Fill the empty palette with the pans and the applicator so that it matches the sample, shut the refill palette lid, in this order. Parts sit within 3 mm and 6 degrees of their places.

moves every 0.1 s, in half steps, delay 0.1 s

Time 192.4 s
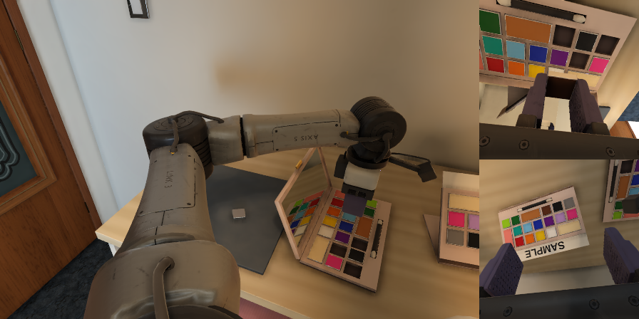C533 R603552339500600500409500542094e655517277 L555606359499600500453499412029e473563352

L517574488502502500500
L509554493
L506536497500502500500
L502520500
L500510500
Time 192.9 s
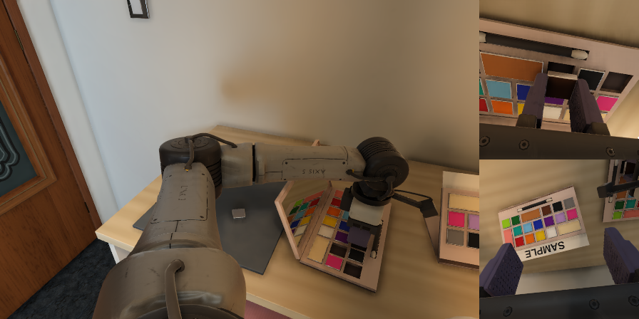C533 R603552339500600500409500542094e655517277 L557619357499600500451500413029e476570351

L500506500
L500504500
L500502500
L500502500
hold
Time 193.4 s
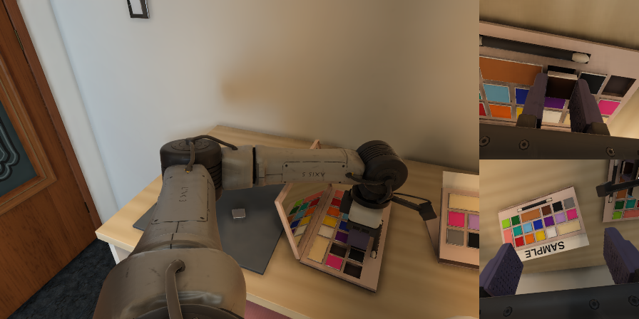C533 R603552339500600500409500542094e655517277 L557620357499600500451500413029e476571351

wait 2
L500502500
L500504500
L500510500
L500512500
L500508500
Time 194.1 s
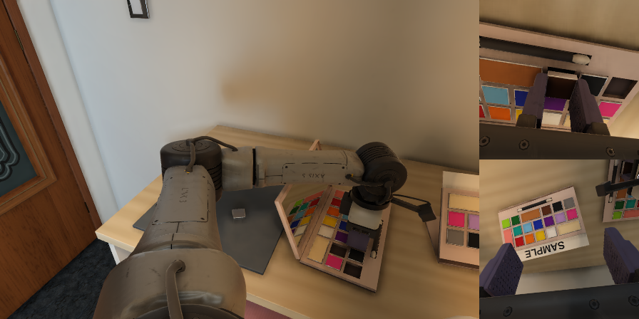C533 R603552339500600500409500542094e655517277 L557622357499600500452500413029e476572351

hold
hold
L500500500500500500510
L500500500500500500508
hold
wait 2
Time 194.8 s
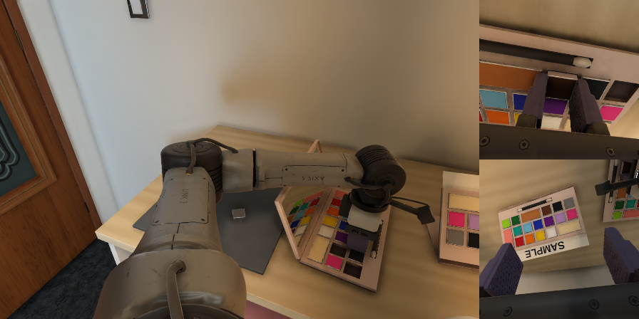C533 R603552339500600500409500542094e655517277 L557622357499600500451500413037e476572351

hold
hold
hold
L500488500
L500476500500498500510
L498462502500492500500
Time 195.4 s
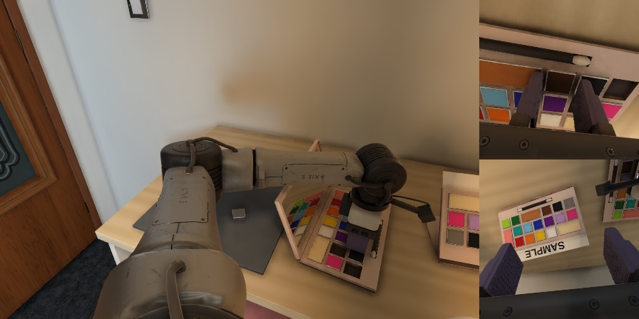C533 R603552339500600500409500542094e655517277 L557620357499600500452500412037e476571351

L494454503500486500500
L487436506500480500500
L479418508500476500500e478454504
L467408512500474500500
L458406517500472500500
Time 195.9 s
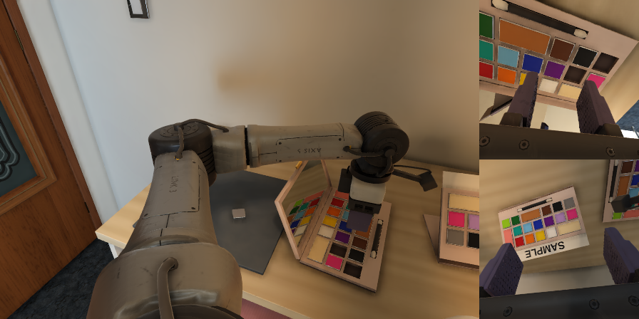C533 R603552339500600500409500542094e655517277 L551599359500600500472500404047e472561352

L442414523500472500500
L429424528500472500500
L415444532500472500500
L407462535500474500500
L402482537498474500500
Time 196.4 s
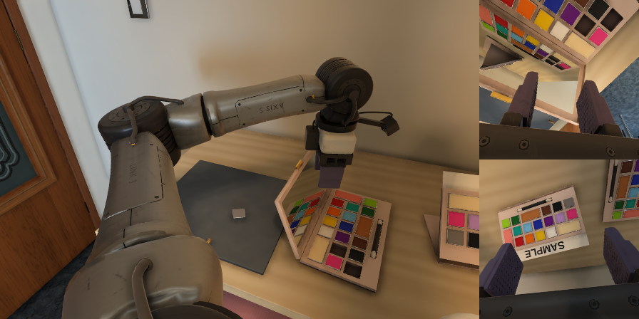C533 R603552339500600500409500542094e655517277 L533583366500600501495501400047e454553348

L400498540498476500500
L402518539500482502500
L406536537500490502500
L415556532500496500500
L427574528
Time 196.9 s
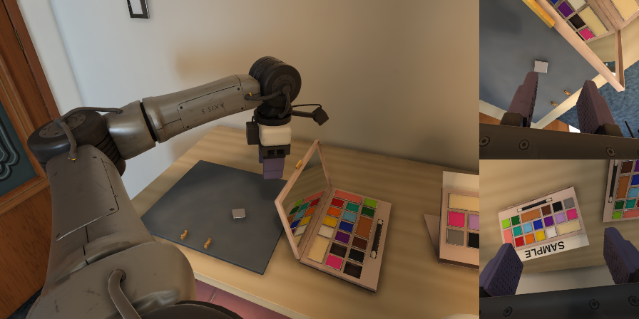C533 R603552339500600500409500542094e655517277 L505592377500600500509500400047e436555338

L442588523e463514472
L456594517e475520479
L467586512e484520486
L481574506
L489556505
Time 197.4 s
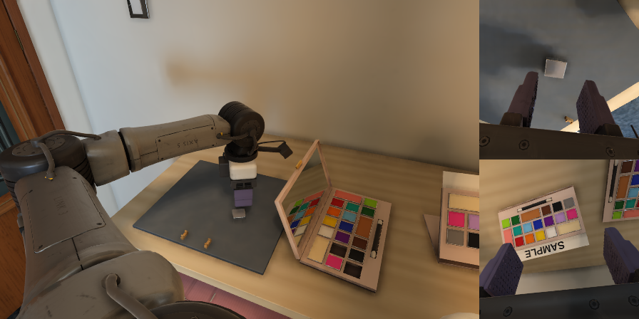C533 R603553339500600500409500542094e655517277 L496613380500600500509500400047e430560333

L492538503
L498518502
L500504500
L500500500
hold
L500502500
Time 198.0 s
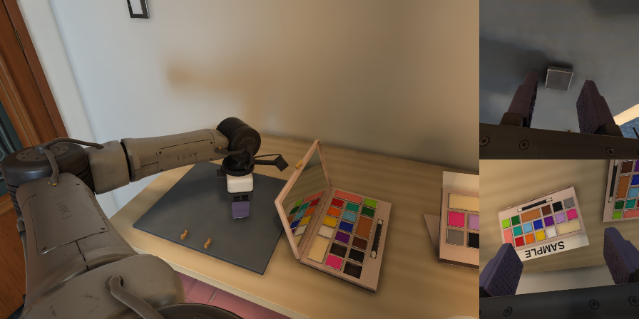C533 R603552339500600500409500542094e655517277 L495618381500600500509500400047e430561333

L500512500500498500500
L502524502
L502524500
L500518500500500500460
L500510500500500500460
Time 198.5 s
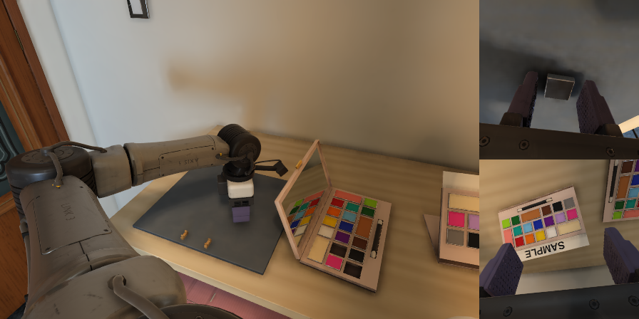C533 R603552339500600500409500542094e655517277 L495622381500600500510500400047e430563333

L500504500500500500460
hold
L500500500500500500462
hold
hold
